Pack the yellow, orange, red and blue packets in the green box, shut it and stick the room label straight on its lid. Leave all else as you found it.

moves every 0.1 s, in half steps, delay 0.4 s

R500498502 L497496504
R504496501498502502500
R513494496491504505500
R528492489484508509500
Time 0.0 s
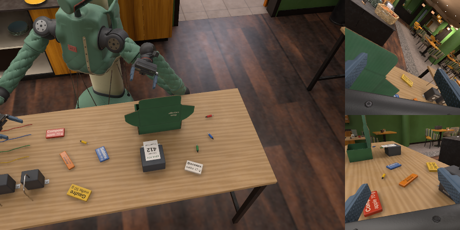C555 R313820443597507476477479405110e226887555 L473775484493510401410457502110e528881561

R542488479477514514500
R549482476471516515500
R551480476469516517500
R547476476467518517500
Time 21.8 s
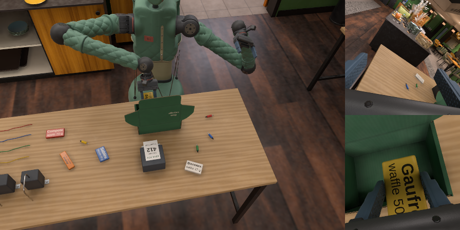C555 R479829496511585448402500480057e356769570 L617786554513510401411457484110e657891641

R505568468e526536468
R502568476e521534473
R502560478e519534475
R501552484
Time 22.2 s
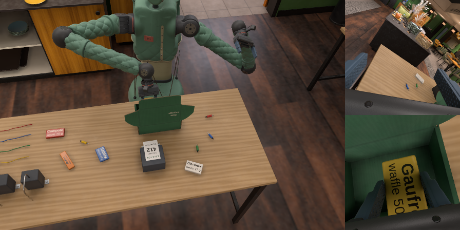C555 R481835489511585448402500480057e359773566 L618786554513510401411457484110e657891641

R502538488
R501528492
R501520494500500500513
R498510498
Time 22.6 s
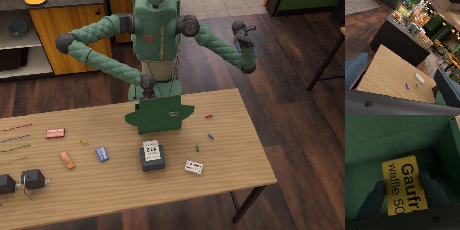C555 R482850483510585448402500481057e362779561 L617786554513510401411457484110e657891641

hold
hold
hold
hold
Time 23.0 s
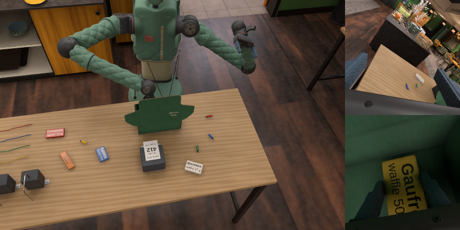C555 R483857480510585448402500481058e363783559 L617786554513510401411457484110e657891641

R497482504
R495464507
R492434511e498474512
R488412512498498500500e493464519
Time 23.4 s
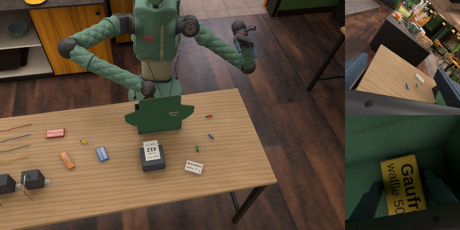C555 R482858480510585448402500481070e363784558 L617786554513510401411457484110e657891641

R476396508e483464526
R462400500498498500500e475472526
R440422484494498497500e461490528
R420448468492496497500e449508528
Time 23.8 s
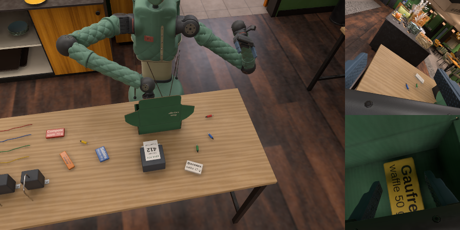C555 R481849481510585448402500481070e362781560 L617786554513510401411457484110e657891641

R404480457492494499500e443526527
R403500453492492499505e443536523
R400514455492492499500e441544522
R399516461490490498500e443544525
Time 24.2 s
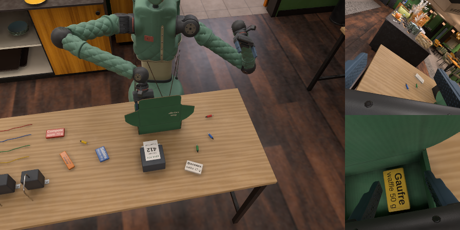C555 R472831479512583446402500479070e355774567 L618786555513510401411457484110e657891641

R401518463490488500500e445544527
R402516459490486500507e449546526
R414514445490486498500e467542513
R423512430492488497500
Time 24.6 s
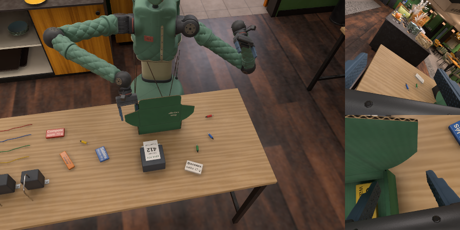C555 R452831469516580442404500473075e341780574 L617786554513510401411457484110e657891641

R435508418494488497500
R440504413494488497500
R444502411495488495500
R450502423497490495500
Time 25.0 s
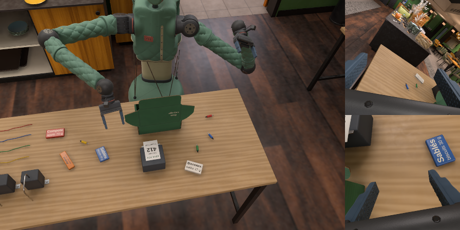C555 R432835458523576439407499463082e330788581 L617786555513510401411457484110e657891641

R463500443496492497500e523524470
R478498464
R488496486
R494496497498500500500
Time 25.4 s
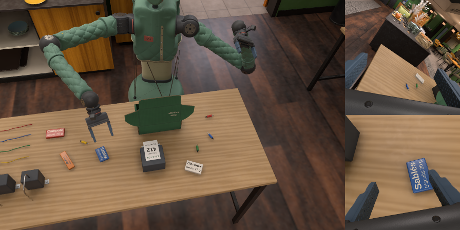C555 R420837439531573439411500455082e330796578 L617786554513510401411457484110e657891641

hold
hold
hold
hold
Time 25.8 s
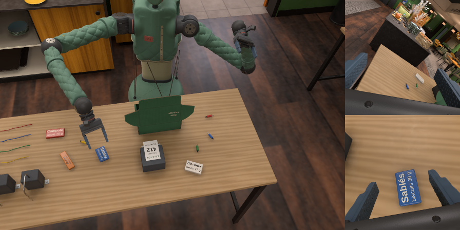C555 R416837432533572439412500453082e332799575 L617786554513510401411457484110e657891641

R500512498500500500496
R503528492500500500485
R506552487
R509566483
R509568485
R506556491
